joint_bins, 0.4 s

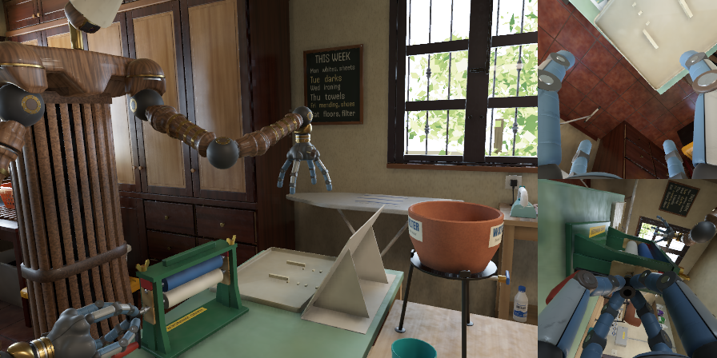R joints 87 32 -85 71 119 -92 -72, 561 -302 126, 15 99 -5, 52 -3 85, 17, tips 0 -18 178, 19 0 178, 0 18 179, -17 0 178. L joints -14 65 75 100 -67 -108 13, 607 565 299, 0 0 -100, 4 -100 0, 195, tips 0 110 179, 110 0 179, 0 -110 179, -110 0 179. Torso joints 521. Base. Camera 1307 -862 596, -51 84 -17, 86 51 -4

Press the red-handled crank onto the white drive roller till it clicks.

129 129 124 130 131 131 128 3 128 128 128 128 128 128 128 128 128 128 128 128 128 128 128 128 128 128 128 255 128 128 128 128 128 128 128 128 128 128 128 128 128 128 128 128
